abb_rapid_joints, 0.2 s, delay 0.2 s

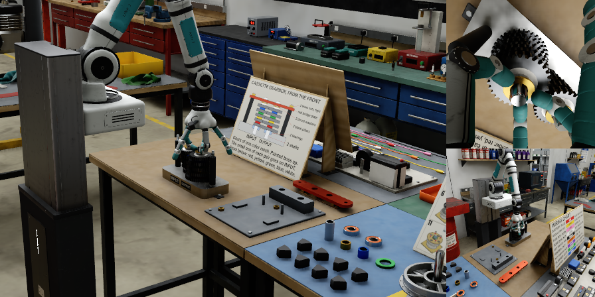R joints 11 24 138 0 18 -85, 394 -64 118, 0 0 -100, 26 97 0, 29, tips 0 -25 132, 97 -31 142, 12 17 133, -13 17 133, -94 -30 143. Torso joints 839. Base. Camera -803 -1834 817, 56 77 -31, 81 -59 2
MoveAbsJ [10.8,24.3,138.1,-0.3,17.7,-85.5], vmax, fine, tool0;
g_MoveTo 29.0;
Set_thumb [0.0,-24.8,132.0];
Set_index [97.0,-31.4,141.6];
Set_middle [12.1,17.2,133.2];
Set_ring [-13.1,17.3,133.2];
Set_little [-93.8,-30.3,143.3];
Set_torso [838.7];
Set_base [0.0,0.0,0.0];

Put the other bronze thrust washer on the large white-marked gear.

g_MoveTo 31.2;
Set_thumb [0.0,-25.8,132.0];
Set_index [96.7,-31.2,141.8];
Set_middle [13.2,18.1,133.3];
Set_ring [-14.0,18.4,133.2];
Set_little [-94.0,-30.7,142.9];
